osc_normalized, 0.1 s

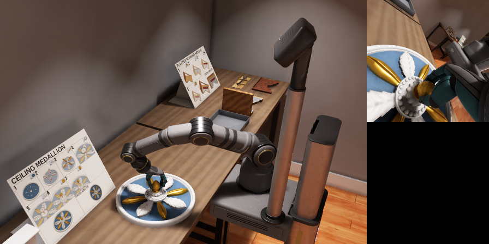R 444 134 77, 0 0 -100, -76 -65 0, 24, tips 7 21 104, 19 57 106, 4 58 105. Base. Camera -243 1328 1146, 38 -79 -48, -89 -45 4

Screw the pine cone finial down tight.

[-0.001, -0.002, 0.005, 0.000, 0.000, 0.000, 0.39, -0.007, -0.013, 0.000, 0.000, 0.000, 0.000, 0.000, 0.000, 0.000, 0.000, 0.000, 0.000]
